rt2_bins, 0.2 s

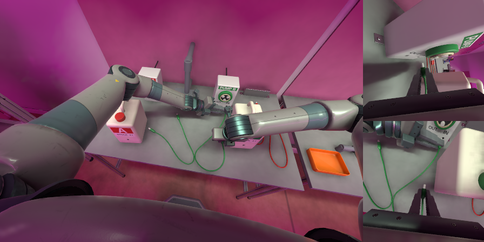R 469 -131 110, 32 -3 -95, 10 -99 7, 14. L 690 -155 69, 27 -87 -41, 0 -42 91, 14. Base. Camera 128 11 727, 56 10 -82, 17 -99 0

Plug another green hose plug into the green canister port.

0 127 128 125 129 129 128 254 132 122 120 119 130 128 255 128 128 128
